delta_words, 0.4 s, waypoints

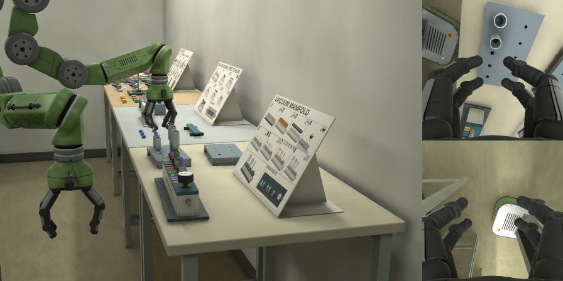R -293 449 1075, 0 100 0, -97 0 -25, 68, tips 18 -42 146, 18 42 146, -18 42 146, -18 -42 147. L -183 399 1894, -1 100 -1, 89 1 45, 28, tips 18 22 147, 18 -22 147, -18 -22 147, -18 22 146. Base. Camera 1384, 0 23 97, 100 0 0

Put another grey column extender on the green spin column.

R right 0 open 1t500500500i500501500m500500500r500499500 L left 3 down 27 away 17 tipaway 1 open 1t500500500i500500500m500500500r500500500 B500500500
